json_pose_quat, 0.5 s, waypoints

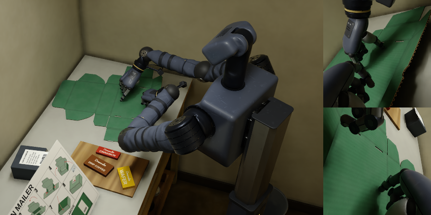R 664 -137 16, 27 5 -96, -16 99 0, 52, tips 10 2 125, 13 94 126, 6 43 67, -10 40 60, -21 40 54. L 498 -122 47, 14 -2 -99, -99 10 -14, 33, tips 17 -12 110, 16 -78 108, 6 -43 74, -10 -40 66, -21 -39 60. Base. Camera -499 1075 1486, 45 -58 -68, -76 -64 4
{"right": {"position": [0.664, -0.137, 0.016], "rotation": [0.139, -0.078, 0.987, 0.013], "gripper": 0.052, "thumb": [0.010, 0.002, 0.125], "index": [0.013, 0.094, 0.126], "middle": [0.006, 0.043, 0.067], "ring": [-0.010, 0.040, 0.060], "little": [-0.021, 0.040, 0.054]}, "left": {"position": [0.498, -0.122, 0.047], "rotation": [0.045, -0.668, 0.741, -0.052], "gripper": 0.033, "thumb": [0.017, -0.012, 0.110], "index": [0.016, -0.078, 0.108], "middle": [0.006, -0.043, 0.074], "ring": [-0.010, -0.040, 0.066], "little": [-0.021, -0.039, 0.060]}, "base": [0.000, 0.000, 0.000]}

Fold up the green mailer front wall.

{"right": {"position": [0.662, -0.139, 0.004], "rotation": [0.131, -0.079, 0.988, 0.011], "gripper": 0.057, "thumb": [0.015, -0.002, 0.125], "index": [0.015, 0.095, 0.126], "middle": [0.006, 0.044, 0.070], "ring": [-0.010, 0.041, 0.062], "little": [-0.021, 0.040, 0.056]}, "left": {"position": [0.548, -0.088, 0.057], "rotation": [0.068, -0.665, 0.740, -0.072], "gripper": 0.006, "thumb": [0.017, -0.027, 0.106], "index": [0.018, -0.067, 0.106], "middle": [0.006, -0.043, 0.071], "ring": [-0.010, -0.040, 0.063], "little": [-0.021, -0.040, 0.057]}}
